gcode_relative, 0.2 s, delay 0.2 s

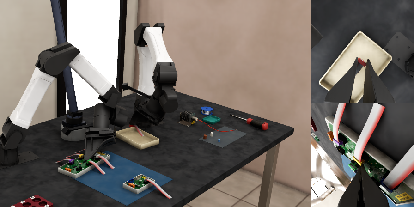R 219 -91 25, 61 -47 -64, -39 53 -75, 0. L 140 171 73, -35 -21 -91, -48 88 -2, 16. Camera 1462 -980 779, -68 65 -34, 67 74 7

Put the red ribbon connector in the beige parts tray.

T2 G91 G1 X-0.2 Y0.2 Z-1.1 A0.0 B0.0 C0.0 S6.2
